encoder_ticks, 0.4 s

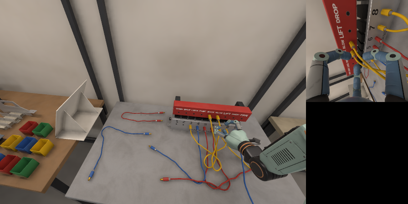R joints 25 26 139 -42 -63 -135, 510 -79 1037, 91 22 -34, -41 49 -77, 31, tips 0 -23 133, 20 12 132, -20 12 132. Torso joints 305. Base. Camera 54 222 1565, 75 11 -66, 14 -99 0
2327,2338,3627,1575,1326,507,31,0,-23,133,20,12,132,-20,12,132,305,0,0,2048

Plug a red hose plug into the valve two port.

2403,2270,3672,1484,1327,544,30,0,-23,133,21,12,132,-20,12,133,305,0,0,2048
